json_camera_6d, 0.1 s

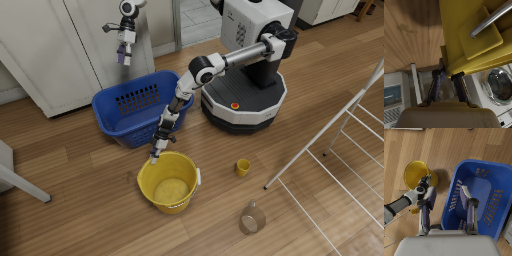R -315 -305 1017, -21 93 30, -69 -36 62, 52. L -202 165 1141, -36 90 25, 61 43 -66, 9. Camera 1254, 0 -60 -80
{"right": {"position": [-0.315, -0.305, 1.017], "rotation": [-0.687, 0.074, -0.723, -0.694, -0.361, 0.623], "gripper": 0.052}, "left": {"position": [-0.202, 0.165, 1.141], "rotation": [0.706, 0.082, 0.703, 0.612, 0.429, -0.664], "gripper": 0.009}}

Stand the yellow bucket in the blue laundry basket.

{"right": {"position": [-0.315, -0.305, 1.017], "rotation": [-0.687, 0.074, -0.722, -0.694, -0.361, 0.623], "gripper": 0.052}, "left": {"position": [-0.202, 0.160, 1.134], "rotation": [0.710, 0.087, 0.698, 0.609, 0.420, -0.672], "gripper": 0.000}}
